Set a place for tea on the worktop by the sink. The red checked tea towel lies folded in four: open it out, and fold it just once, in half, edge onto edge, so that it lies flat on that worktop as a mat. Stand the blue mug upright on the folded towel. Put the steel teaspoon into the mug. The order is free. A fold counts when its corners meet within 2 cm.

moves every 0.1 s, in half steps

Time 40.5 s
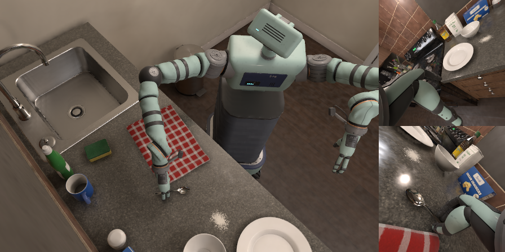C558 R485782347500600499508499400015t513526605i517553605m503553605e469722442 L632729361500600500522500598081t513510603i518411604m503411605e695707426

Rt500505500i500496500m500495500
Rt500506500i500496500m500495500
Ri500496500m500495500
Rt500507499i500496500m500495500
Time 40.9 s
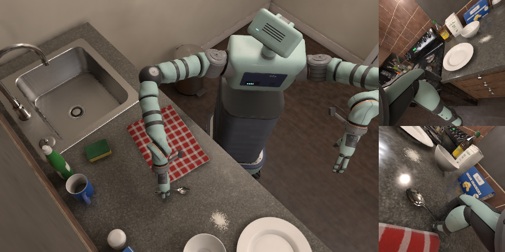C558 R485782347500600499508499400006t512529605i517549605m503547605e469722442 L632729361500600500522500598081t513510603i518411604m503411605e695707426

Rt500505499i500496500m500499500
Rt500502499i500495500
Rt501506498i500498499m500498499
Rt501511496i500496498m500495498
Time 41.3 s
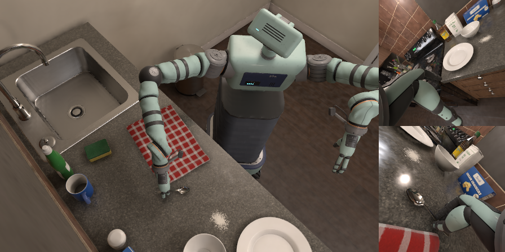C558 R485782347500600499508499400004t512529605i518546606m503547606e469722442 L632729361500600500522500598081t513510603i518411604m503411605e695707426

Rt502517494i499493496m500494497
hold
hold
R502488502500500506500i500492497m501495498
